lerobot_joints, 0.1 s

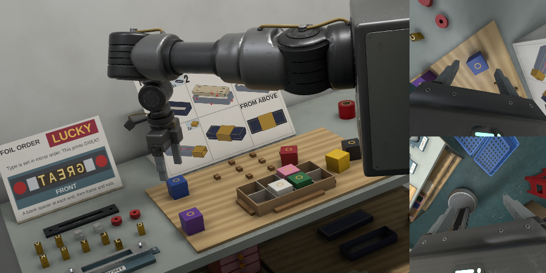R joints -31 134 41 114 -74 33 147, 445 -388 381, 0 0 -100, 0 -100 0, 110. L joints 96 73 -120 78 -67 7 -7, 422 647 91, 0 0 -100, 98 -21 0, 80. Torso joints 780. Base. Camera -1021 213 832, 89 20 -41, 15 -98 -16
{"right_j1.pos": -31.2, "right_j2.pos": 134.3, "right_j3.pos": 41.2, "right_j4.pos": 114.5, "right_j5.pos": -73.7, "right_j6.pos": 33.3, "right_j7.pos": 146.6, "right_grip.pos": 100, "left_j1.pos": 96.3, "left_j2.pos": 73.4, "left_j3.pos": -120.2, "left_j4.pos": 77.6, "left_j5.pos": -66.6, "left_j6.pos": 6.7, "left_j7.pos": -7.1, "left_grip.pos": 73, "t1.pos": 780.0, "forward.pos": 0.0, "left.pos": 0.0, "turn_left.pos": 0.0}

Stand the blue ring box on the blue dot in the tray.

{"right_j1.pos": -31.3, "right_j2.pos": 134.4, "right_j3.pos": 41.2, "right_j4.pos": 114.4, "right_j5.pos": -73.6, "right_j6.pos": 33.3, "right_j7.pos": 146.6, "right_grip.pos": 100, "left_j1.pos": 94.9, "left_j2.pos": 72.9, "left_j3.pos": -120.3, "left_j4.pos": 77.0, "left_j5.pos": -65.2, "left_j6.pos": 6.8, "left_j7.pos": -7.0, "left_grip.pos": 73, "t1.pos": 779.9, "forward.pos": -0.1, "left.pos": 0.0, "turn_left.pos": 0.0}
